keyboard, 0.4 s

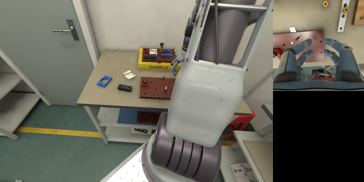R 259 446 557, 0 100 1, 99 0 -13, 32, tips 18 -24 146, 18 24 147, -18 24 147, -18 -24 146. Base. Camera 543, 0 74 67, 100 0 0

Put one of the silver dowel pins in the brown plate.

> d89 f6 w20
